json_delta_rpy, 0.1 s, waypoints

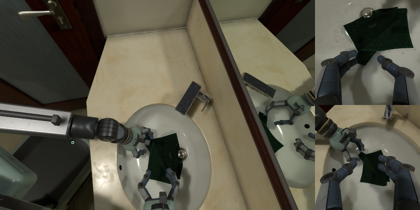R 349 -600 846, 67 42 -62, 53 -85 0, 50, tips 0 -34 146, 12 33 147, -12 33 147. L 423 -499 717, 21 -43 -88, -96 -26 -10, 47, tips 0 32 145, 12 -32 147, -12 -32 147. Camera 346 -554 1451, 32 14 -94, 54 -84 6

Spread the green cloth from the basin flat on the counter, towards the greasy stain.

{"right": {"position": {"x": 0.0, "y": 0.0, "z": -0.4}, "rotation": {"roll": 0.1, "pitch": 0.2, "yaw": -0.8}, "thumb": {"thumb_x": 0.0, "thumb_y": -1.3, "thumb_z": 0.0}, "index": {"index_x": 0.0, "index_y": -0.1, "index_z": -0.1}, "middle": {"middle_x": 0.0, "middle_y": 0.0, "middle_z": -0.1}}, "left": {"position": {"x": 3.3, "y": -2.8, "z": -22.0}, "rotation": {"roll": -0.2, "pitch": 0.4, "yaw": 0.2}, "thumb": {"thumb_x": 0.0, "thumb_y": -0.3, "thumb_z": 0.0}, "index": {"index_x": 0.0, "index_y": -0.4, "index_z": 0.0}, "middle": {"middle_x": 0.0, "middle_y": -0.4, "middle_z": 0.0}}}
